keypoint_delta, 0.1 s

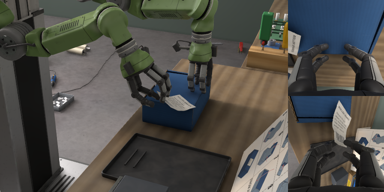R 38 529 997, 50 85 -19, 79 -53 -31, 15, tips 19 -3 143, 18 28 146, -18 27 146, -18 -10 146. L 186 560 1153, 5 100 -2, 37 0 93, 39, tips 19 28 147, 18 -27 146, -18 -28 147, -18 27 146. Base. Camera 1409, 0 46 89, 100 -1 0

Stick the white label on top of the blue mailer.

R500487500482512507517488493t499470503i500499500m500501500r500483500 L496479504510500523491500477t499513500i500482501m500490500r500511500 B500500500
